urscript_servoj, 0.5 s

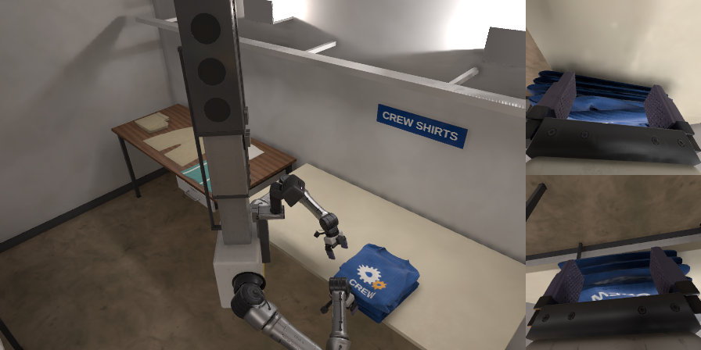R joints 59 32 -72 121 57 -89 37, 439 -58 83, 22 22 -95, -70 72 0, 92. L joints 73 66 -89 123 72 -60 13, 457 266 83, 27 -27 -93, 72 70 0, 94. Torso joints 289. Base. Camera 190 -1162 1529, -5 83 -55, 100 2 -7
servoj([1.0363, 0.5609, -1.2637, 2.1161, 0.9934, -1.5493, 0.6468]) # right
rq_move(7) # right
servoj([1.2796, 1.1593, -1.5491, 2.1405, 1.2500, -1.0500, 0.2252]) # left
rq_move(0) # left
set_torso([0.289])
set_base([0.000, 0.000, 0.0000])

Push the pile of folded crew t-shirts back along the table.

servoj([1.0474, 0.5598, -1.2547, 2.1228, 1.0073, -1.5609, 0.6507]) # right
servoj([1.2914, 1.1612, -1.5403, 2.1459, 1.2635, -1.0636, 0.2245]) # left
set_torso([0.240])
set_base([0.000, 0.000, 0.0004])
